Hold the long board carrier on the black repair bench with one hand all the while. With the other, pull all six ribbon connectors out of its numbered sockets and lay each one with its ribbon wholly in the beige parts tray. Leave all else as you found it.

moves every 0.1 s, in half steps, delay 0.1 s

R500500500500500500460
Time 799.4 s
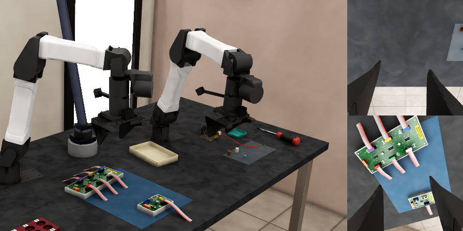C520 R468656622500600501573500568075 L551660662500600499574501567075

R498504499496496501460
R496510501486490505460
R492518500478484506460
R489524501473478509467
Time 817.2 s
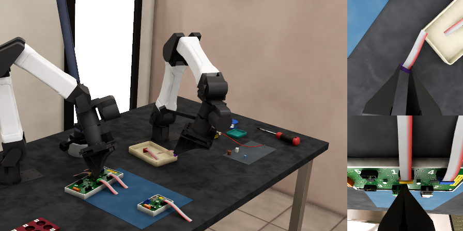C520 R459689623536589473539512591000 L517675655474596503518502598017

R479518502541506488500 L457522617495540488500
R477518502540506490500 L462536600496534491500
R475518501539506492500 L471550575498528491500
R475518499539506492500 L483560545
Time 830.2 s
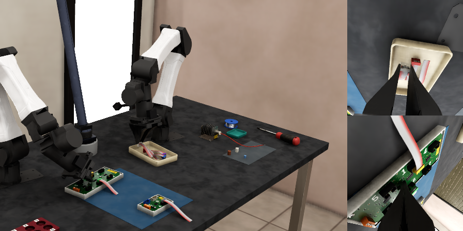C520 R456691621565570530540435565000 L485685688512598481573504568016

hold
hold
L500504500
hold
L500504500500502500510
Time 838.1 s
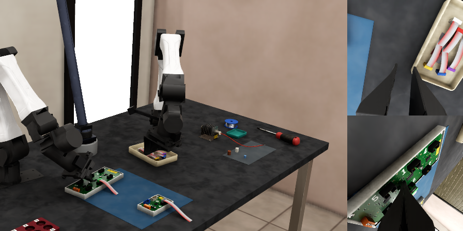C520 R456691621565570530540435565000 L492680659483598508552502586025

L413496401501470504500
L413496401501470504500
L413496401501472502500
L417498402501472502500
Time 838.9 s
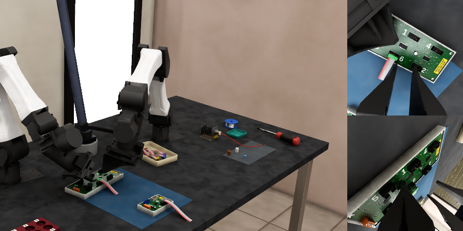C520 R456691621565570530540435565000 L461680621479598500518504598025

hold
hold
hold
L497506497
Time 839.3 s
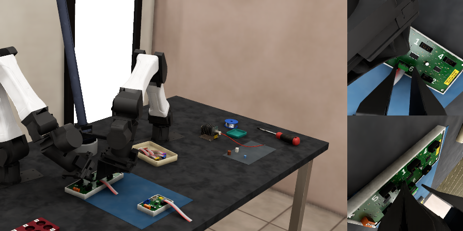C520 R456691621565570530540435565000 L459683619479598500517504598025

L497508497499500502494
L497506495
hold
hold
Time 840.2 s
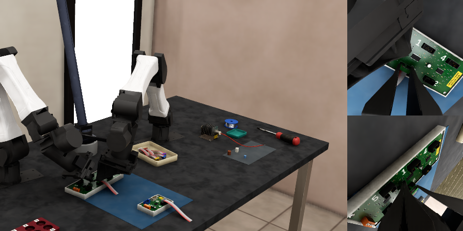C520 R456691621565570530540435565000 L459684619478598499517505598017

L499504498500498500494
hold
L501504498
L499502498500500500500
L495494496499500502500
L493484496498500506500
L491476495
L487470496498500508500
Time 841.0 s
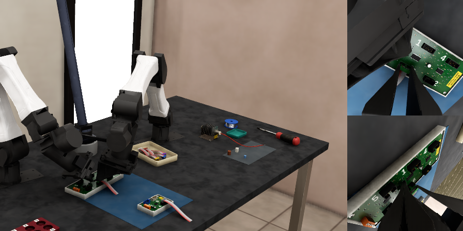C520 R456691621565570530540435565000 L459684618478598499517504598017

L488466497
L490468497
L492478498499500504500
hold
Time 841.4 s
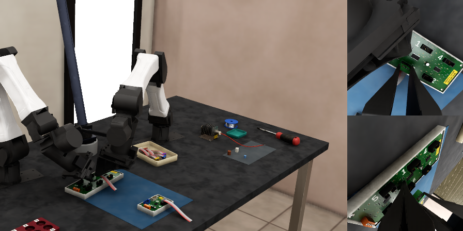C520 R456691621565570530540435565000 L458679618476597499517505598017

hold
L498496501
L501494504499500502490
L514486525502500501500
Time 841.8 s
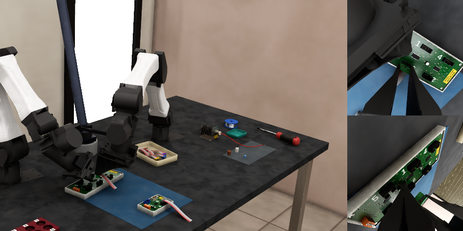C520 R456691621565570530540435565000 L458678618476597498517506598017

L527476551503504497500
L540478580501510496500
L549490601499514496500
L552498614499518498500
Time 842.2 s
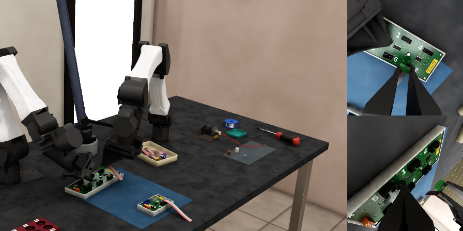C520 R456691621565570530540435565000 L464675629478598501521504598017

L551502616501518498500
L551506616501520498500
L549508615499520498500
L549508615499520498500
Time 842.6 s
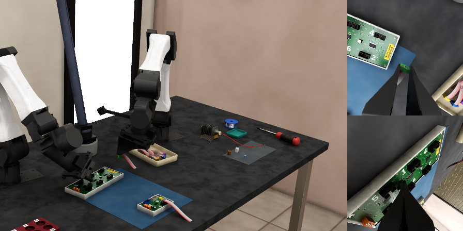C520 R456691621565570530540435565000 L473676651479598504532503595017

L550508613499518498500
L550508613499520498500
L549506615499520498500
L551506618501520498500
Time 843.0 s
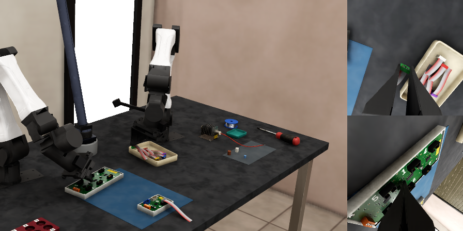C520 R456691621565570530540435565000 L482677672481598506544503590017

L548510613501518498500
L540526596500516500500
L530542573500512500500
L517556542
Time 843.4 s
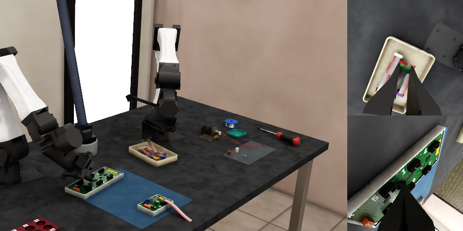C520 R456691621565570530540435565000 L491680692482598508553502585017

L507558519
L503540505
L502520501
L502506501
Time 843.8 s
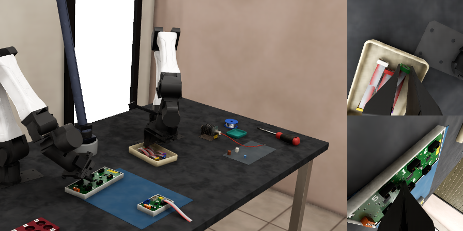C520 R456691621565570530540435565000 L492688696482598509554502584017

hold
L502502501501502498510
L502502501501502498505
L502498501
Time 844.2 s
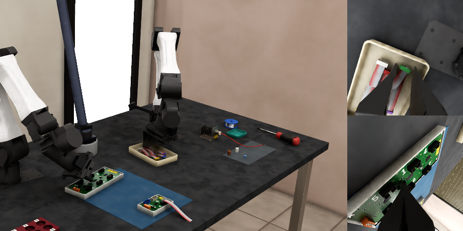C520 R456691621565570530540435565000 L492689696482598509555502584025

L502474499
R448548486 L502448499498502499540
R462534487487504525500 L502430499498502499540
R477518492492502514500 L502422501501500498540
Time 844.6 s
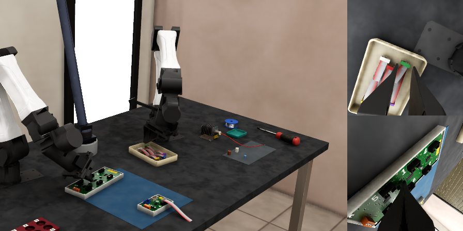C520 R456691621565570529540435565000 L492683696482598508555503583035

R491504495496500505500 L501422504502500499529
R502490501501498498500 L501430511
R504464501501496496500 L500454506
R500440500501498498540
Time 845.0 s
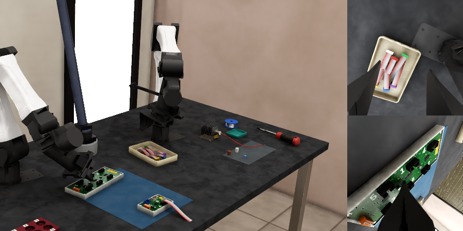C520 R457688621567568530537434565000 L492669695483598509555502583075

R487424496499498502540 L501494502500500500500
R474418491499498502540
R461418485500498500540
R455424483502500501535
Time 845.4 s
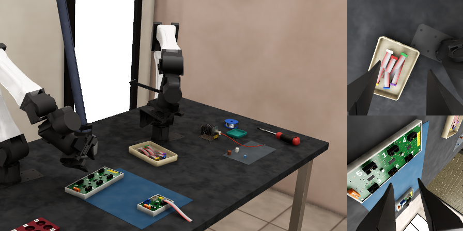C520 R455674619567568530537434566051 L492668696483598509555502584075

R468450489
R485476496
R496492501501498498500
hold
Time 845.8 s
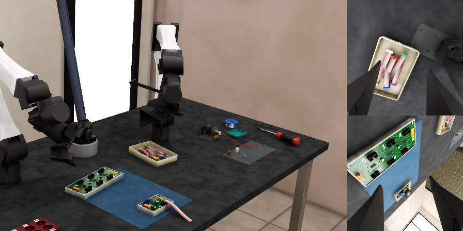C520 R449667617567568530538434565075 L492668696483598509555502584075

hold
hold
hold
hold
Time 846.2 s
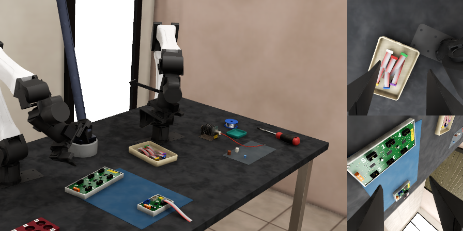C520 R449666617567568530537434565075 L492668696483598509555502584075

hold
hold
hold
hold
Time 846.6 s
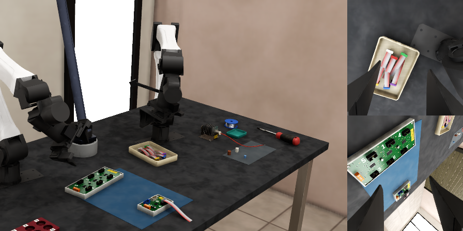C520 R449666617567568530537434565075 L492668696483598509555502584075

done
